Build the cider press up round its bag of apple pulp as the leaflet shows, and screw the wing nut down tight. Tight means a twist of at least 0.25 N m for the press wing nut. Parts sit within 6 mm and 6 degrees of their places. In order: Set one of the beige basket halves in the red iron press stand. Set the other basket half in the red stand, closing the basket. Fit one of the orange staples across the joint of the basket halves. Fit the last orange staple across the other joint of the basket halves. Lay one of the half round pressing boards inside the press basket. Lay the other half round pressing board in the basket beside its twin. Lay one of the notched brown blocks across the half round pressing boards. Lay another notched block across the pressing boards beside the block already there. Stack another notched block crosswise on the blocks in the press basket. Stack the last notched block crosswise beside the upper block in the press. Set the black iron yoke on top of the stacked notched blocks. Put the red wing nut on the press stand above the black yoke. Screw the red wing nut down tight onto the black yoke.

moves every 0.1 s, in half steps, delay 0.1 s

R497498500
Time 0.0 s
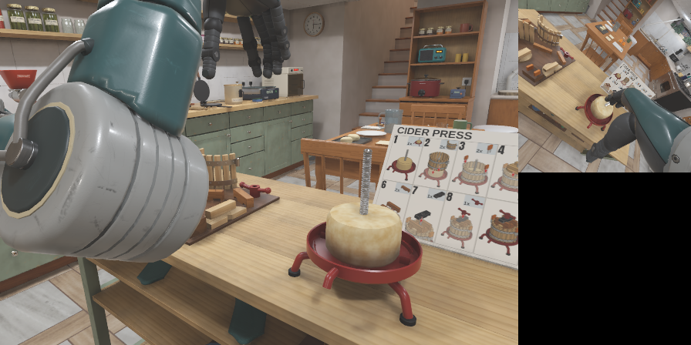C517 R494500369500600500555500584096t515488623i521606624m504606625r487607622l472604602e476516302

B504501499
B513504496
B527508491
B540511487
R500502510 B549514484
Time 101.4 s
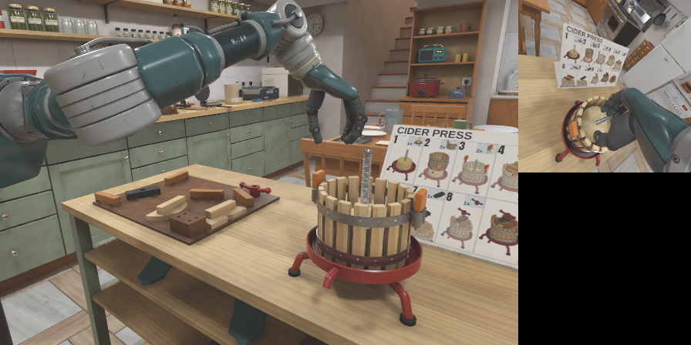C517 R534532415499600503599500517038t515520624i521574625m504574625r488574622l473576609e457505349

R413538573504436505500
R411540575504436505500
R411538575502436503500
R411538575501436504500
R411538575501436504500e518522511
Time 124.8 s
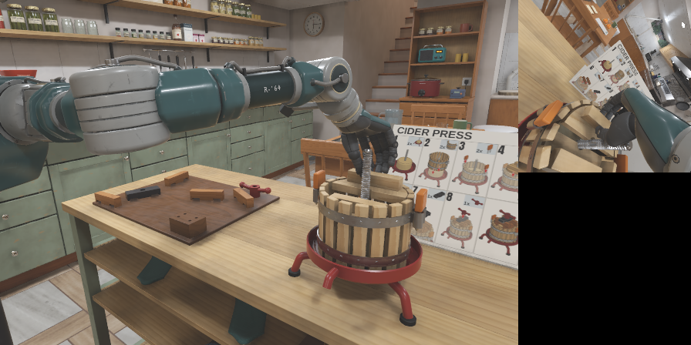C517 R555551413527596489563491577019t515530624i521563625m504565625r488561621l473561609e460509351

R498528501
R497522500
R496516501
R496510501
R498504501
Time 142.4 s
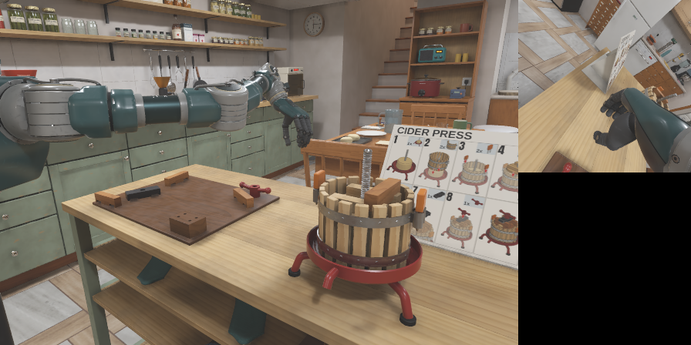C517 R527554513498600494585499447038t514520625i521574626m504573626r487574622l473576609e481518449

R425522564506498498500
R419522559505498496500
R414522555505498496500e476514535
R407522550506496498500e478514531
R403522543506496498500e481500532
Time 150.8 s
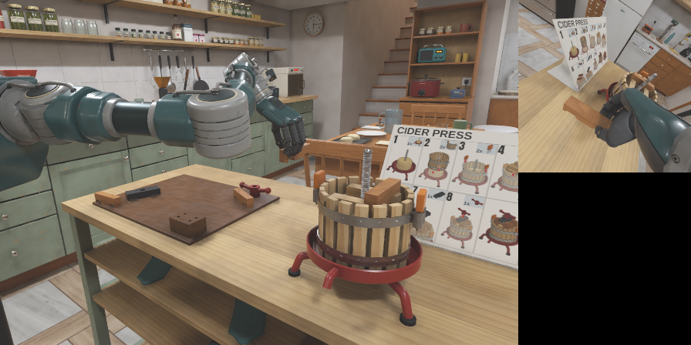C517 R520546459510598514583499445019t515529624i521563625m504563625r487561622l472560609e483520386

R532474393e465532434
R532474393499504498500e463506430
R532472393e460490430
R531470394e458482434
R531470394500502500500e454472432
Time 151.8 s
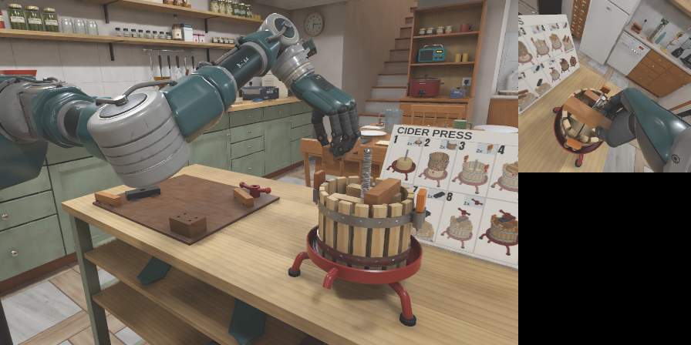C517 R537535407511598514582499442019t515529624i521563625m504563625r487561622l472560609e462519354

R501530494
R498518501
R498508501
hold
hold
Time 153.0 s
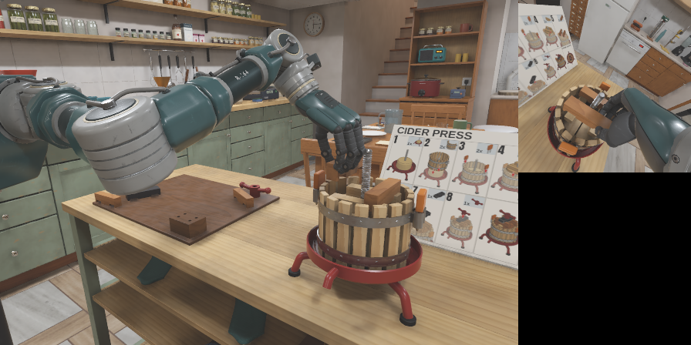C517 R538541404511598514581499442019t515529624i521563625m504563625r487561622l472560609e460520351

hold
R500504500
R502510499497500500500
R504518495
R504526495497498500500
R500530497
R498530501
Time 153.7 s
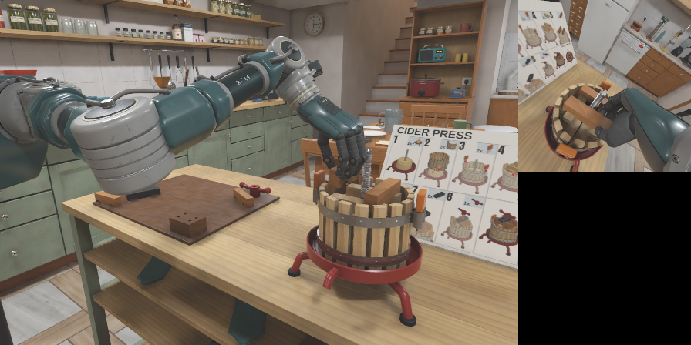C517 R539545403511599512581498442019t515529624i521563625m504563625r487561622l472560609e459520351

R497526502
R497522502
R497514502t498516495m501497499r500496498
R497510502
hold
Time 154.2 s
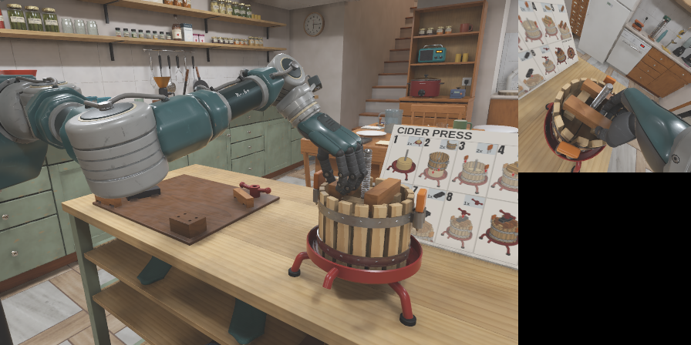C517 R539551403511599512582498442019t515529624i521563625m504563625r487561622l472560609e458521350

hold
Rt499512496i500494498m500498499r500498499
Rt500504499i500498500m500499500r500499500
Rt500499500i500501500m500501500r500501500l500501500
Rt500499500i500501500m500501500r500501500l500502500
Rt500498500i500502500m500502500r500502500l500503500
Rt500498500i500502500m500503500r500503500l500503500
Rt500497500i500503500m500504500r500504500l500504500
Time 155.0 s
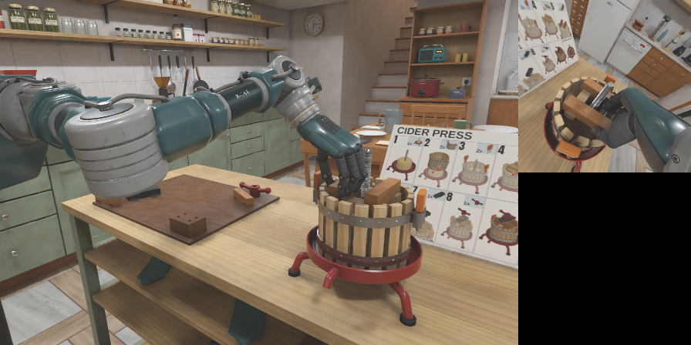C517 R539552403511599512582498442024t515526624i521566625m504565626r487563622l472563609e458521350

Rt500498500m500504500r500506500l500506500
Ri500502500l500508500
hold
R498496501l500503500
R498476501
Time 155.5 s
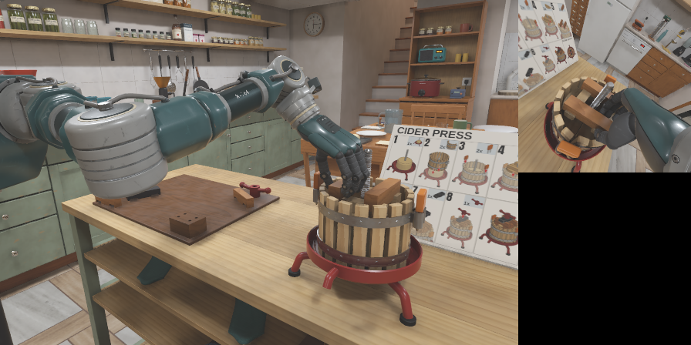C517 R539552403511599512582498442030t515524624i521569625m504569626r487569622l472572609e458521350

R498452501r501500500
R500426500498500501500e520490517
R503412498e523492520
R512414493500498503500
R522430489499498506500t500502500i500498500m500498500r500498500l500498500
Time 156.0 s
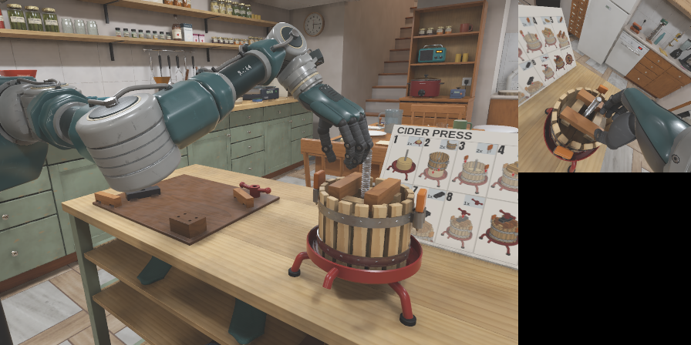C517 R540536403510599512582499442030t515524624i521569625m504569626r488570622l472572609e461519352

R532454483498498507500t500504499m500498499
R542472479498498507500t500501500i500499500m500499500
R553492470497498510500t500503500i500498500m500499500
R561510464497498512500t501508499i500495499m500497500
R570532460495496514500t500501500i500499500m500499500
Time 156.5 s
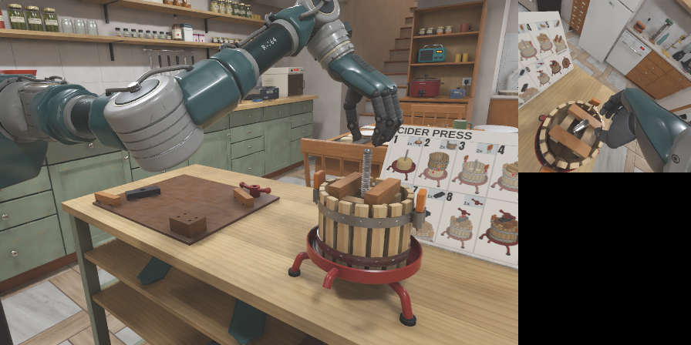C517 R551528397501599510583505444024t515527624i521566625m504567625r488568622l472570609e467515358

R575546456495496514500t500497501i500502500m499501500
R571552459495496514500
R558552467496496511500m500501500
R536540481
R516524491
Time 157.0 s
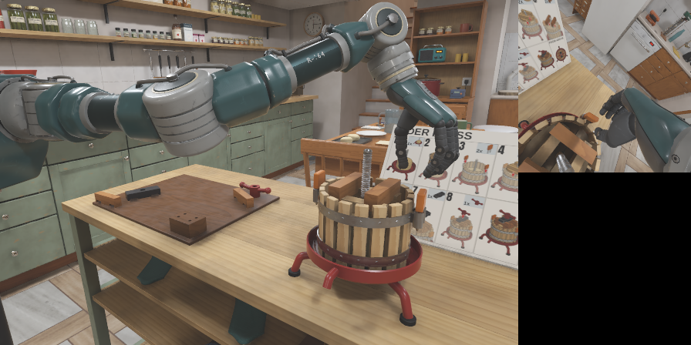C517 R568540387488599507584514447026t515526625i521567625m504567625r488568622l472570609e475513369

R502510496499500498500
hold
hold
hold
R500508503500498500500
R502520506500496500500t500502500i500498500m500498500r500498500l500498500
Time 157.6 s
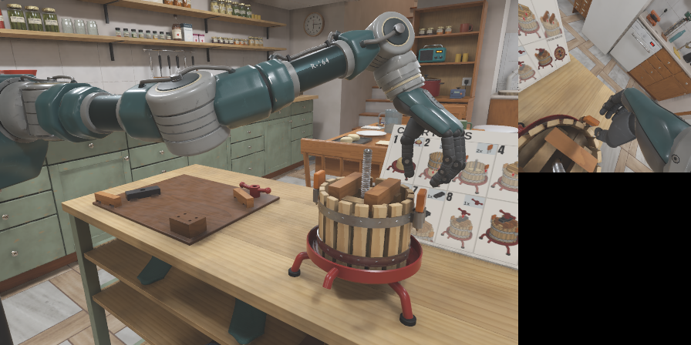C517 R569542386489599507584513447026t515526625i521567625m504567625r488568622l472570609e475513370

R503534508500496500500t500506499m500499500
R502538509t500502500m500498500
R499532506500498500500m500499500
R497520502
R497510500t500499500
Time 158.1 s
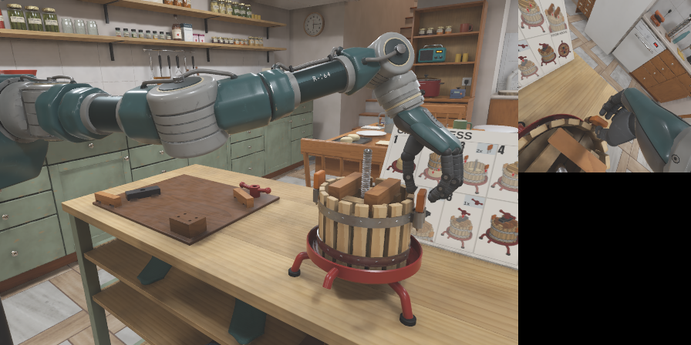C517 R570550387488599506585513449021t515529624i521565625m504565625r488566622l472568609e475514369

hold
hold
Rt500503500i500498500m500497500r500497500l500497500
R497498502t500505500i500496500m500495500r500495500l500495500
Rt500505500i500496500m500495500r500495500l500495500
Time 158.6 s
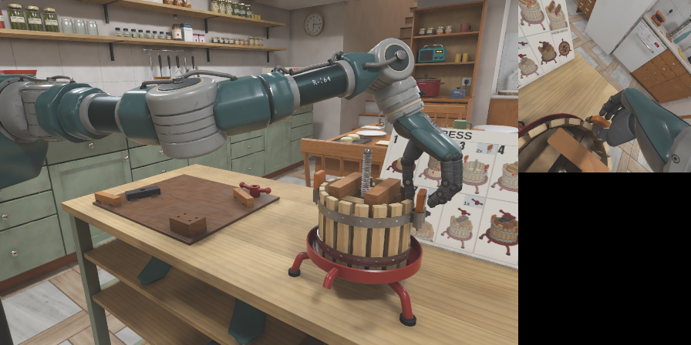C517 R570552387488599506585513449019t515530625i521564625m504564625r488564622l472567609e475514369

Rt500505500i500495500m500495500r500495500l500495500
Rt500505500i500495500m500495500r500495500l500495500
Rt500505500i500495500m500495500r500495500l500495500
Rt500505498i500498499m500499499r500496500l500495500
Rt501513495i500495498m500498498
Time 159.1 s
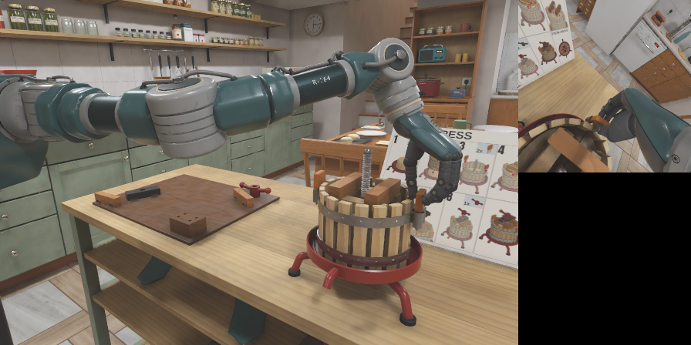C517 R570552387488599506585513449009t515534625i521559626m504558626r488556622l472558609e475514369

Rt502521492i499491496m500495497
Rt502520492i499489496m500494497
Ri499488496m500492497r500499500l500499500
R497498502500504500500
R496498501500508500500
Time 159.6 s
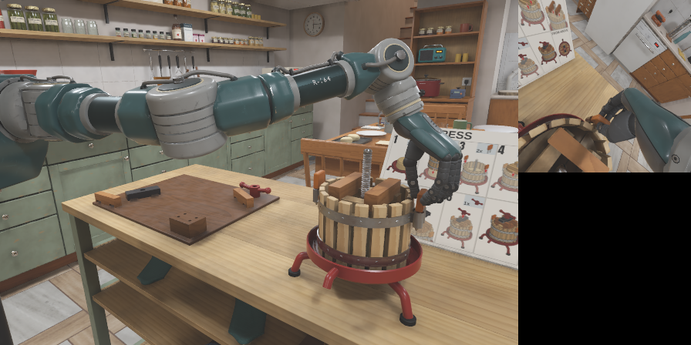C517 R570552387488599506585513449007t515537624i521560626m504559625r488554622l473555609e475514369

R497498500500514500500
R497498500500518500500
R497498500500520500500
R496498501500520500500
R496498501500516500500
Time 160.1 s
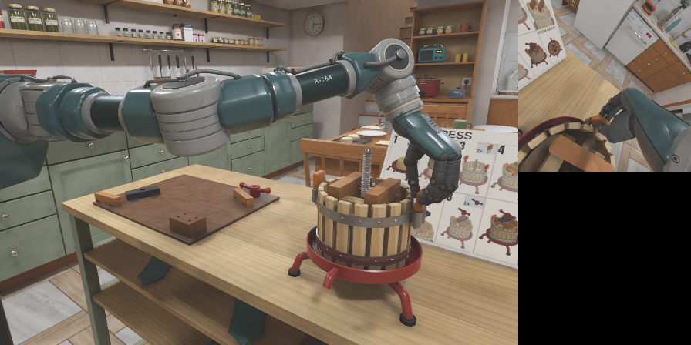C517 R570552387489599508577513438007t515537624i521559626m504559626r488553622l473555609e476514371

R497498500500512500500
R497498500
hold
R496498501500496500500
R496500501500492500500
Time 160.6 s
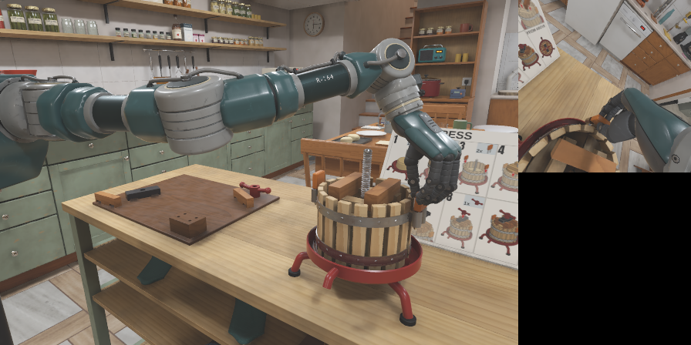C517 R570552387490599509573513433007t515537624i521559626m504559626r488553622l473555609e477513372

R496498501500492500500
R498498501500492500500
hold
Rt501514495i500490496m501494497
Rt500505499i500497499m500498499
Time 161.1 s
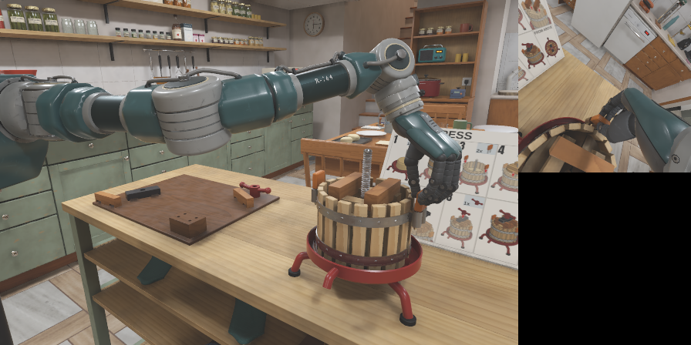C517 R570552387490599508577513437007t515537624i521559626m504559626r488553622l473555609e476513371

Rt500499500i500501500m500501500r500501500l500501500
Rt500499500i500501500m500501500r500502500l500502500
Rt500499500i500502500m500502500r500503500l500503500
Rt500498500i500502500m500502500r500503500l500503500
Rt500494500i500505500m500505500r500507500l500507500
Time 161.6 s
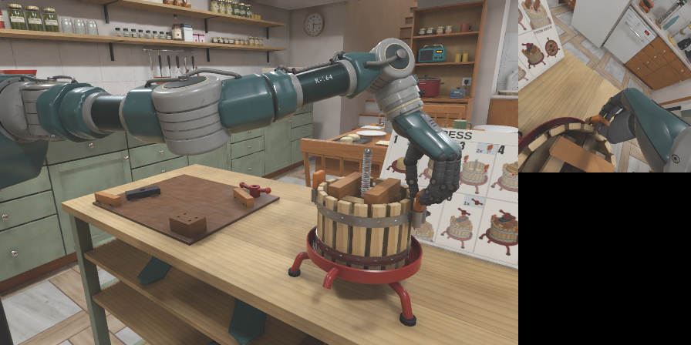C517 R570552387489599508577513437012t515535624i521562626m504561626r488556622l473557609e476513371

Ri500504500r500509500l500508500
Ri500502500r500508500l500508500
hold
Rt500499500
hold
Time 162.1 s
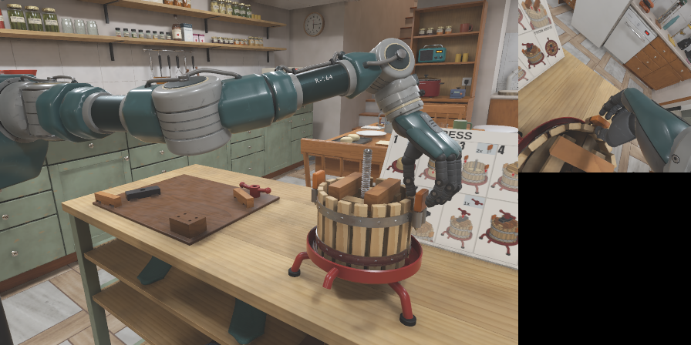C517 R570552387489599508577513437022t515529624i521565626m504565626r488566622l473568609e476513371

hold
hold
hold
R496500501
hold
R494498499
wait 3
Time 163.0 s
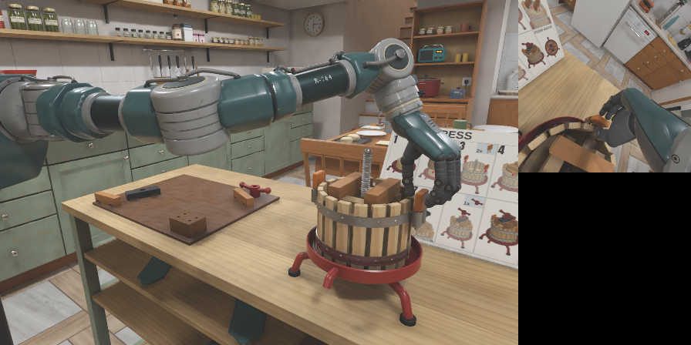C517 R570552387489599508577513437022t515528624i521565626m504565626r488566622l473568609e476513371

R497476502
R498452504
R495434516500496500500
R491436532500494500500t500498500i500502499m500502499r500502500l500502500
R489456556500488497500t500492500i500508499m500508499r500508500l500508500
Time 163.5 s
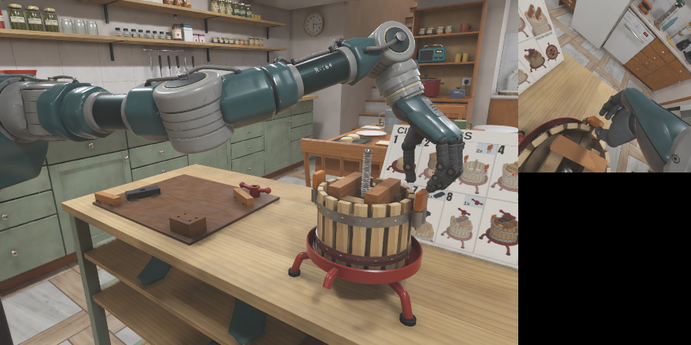C517 R570544388489599508577513438022t515528624i521565626m504565626r488566622l473568609e477512373

R489484578500484497500i500508500
R485510596500480497500
R482524609502478496500
R483530613501478494500
R483530613502478496500
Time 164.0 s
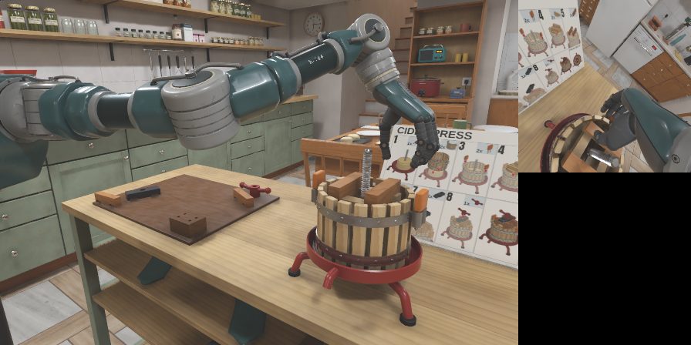C517 R567541409491599507586512450037t515521624i521573625m504573625r488574622l473576609e479512376

R482532612502476496500
R479532611504476495500
R475532606504478495500
R470530603505478496500
R463530598503476498500
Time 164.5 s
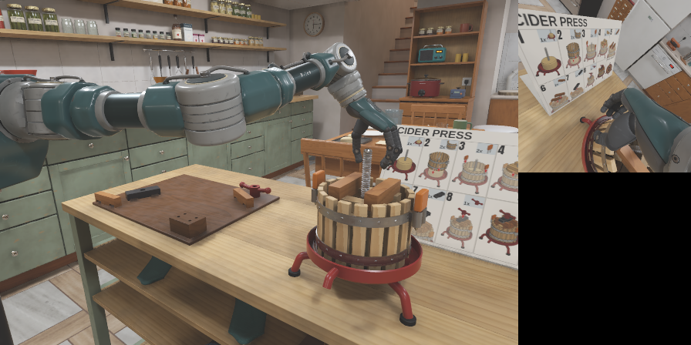C517 R562549437494600507595508468038t515521624i521573625m504573625r488574622l473576609e482513383

R457530595503476498500
R452530589505478496500
R445530584505478496500
R439530579505476496500
R432530576503476498500
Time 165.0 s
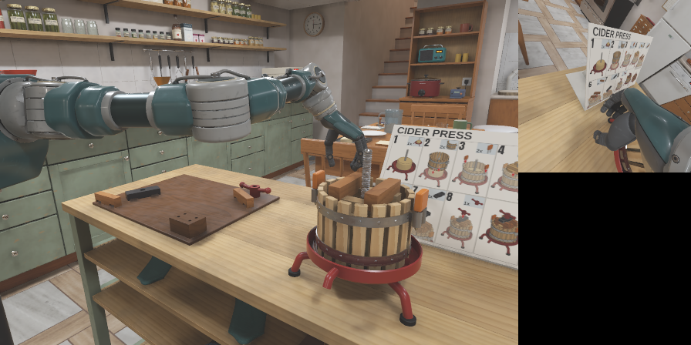C517 R551558462495599509599506488038t515521624i521573625m504573625r488574622l473576609e484513388

R427532573503476498500
R423532568505476496500
R416530561505478496500
R409530559503478498500
R402532556504476499500
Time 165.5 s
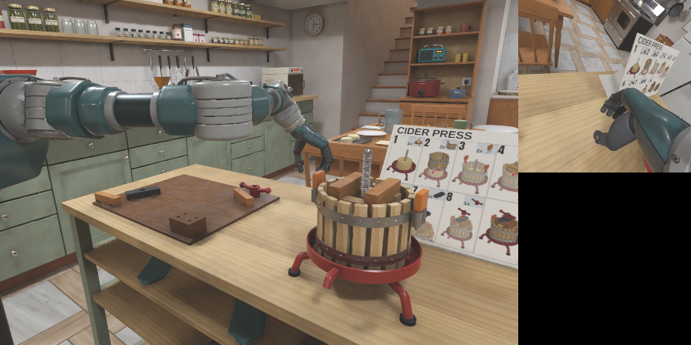C517 R533566480496599511599503510038t515521624i521573625m504573625r488574622l473576609e485514391

R400532553504476499500
R399530549504476499500
R399530551504476499500
R399532551506476498500
R400532550504478499500
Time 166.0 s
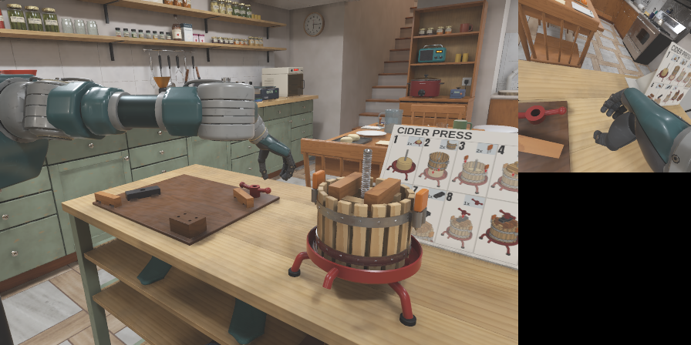C517 R507575494494599513595501530038t515521624i521573625m504573625r488574622l473576609e486516396

R410532543504480499500
R426532535504484499500e506508535
R453528521503490500500
R477518510502494499500
R493512500500498500500
